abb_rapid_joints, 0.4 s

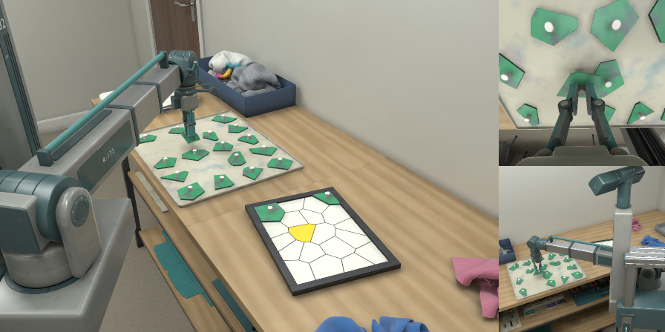R joints -77 91 139 138 0 -91 46, 212 719 68, 0 0 -100, 52 -86 0, 12. Torso joints 588. Base. Camera 452 -683 743, -3 87 -50, 100 2 -3
MoveAbsJ [-77.3,91.3,138.8,137.8,-0.1,-91.2,46.2], vmax, fine, tool0;
g_MoveTo 11.7;
Set_torso [588.5];
Set_base [0.0,0.0,0.0];

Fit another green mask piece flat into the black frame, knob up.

MoveAbsJ [-67.1,91.6,102.1,101.1,0.1,-91.4,65.6], vmax, fine, tool0;
g_MoveTo 0.0;
